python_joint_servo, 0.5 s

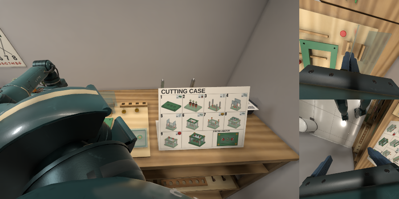R joints 131 39 -94 114 -52 97 -104, 329 -125 383, 0 0 -100, 0 100 0, 110. L joints 108 127 -96 62 -104 92 81, -1 772 121, 0 1 -100, 57 82 1, 2. Torso joints 480. Base. Head 53 38. Camera 82 69 540, 47 62 -62, 80 -61 0
right.servo_j([2.291, 0.681, -1.642, 1.981, -0.904, 1.697, -1.818])
right.gripper.move(0.110)
left.servo_j([1.890, 2.215, -1.667, 1.080, -1.819, 1.609, 1.408])
left.gripper.move(0.002)
torso.move(0.480)
base.move(0.000, 0.000, 0.000)
head.move(0.920, 0.671)

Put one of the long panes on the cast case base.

right.servo_j([2.291, 0.683, -1.642, 1.982, -0.904, 1.698, -1.819])
left.servo_j([1.774, 2.316, -1.509, 1.370, -1.756, 1.742, 1.574])
left.gripper.move(0.000)
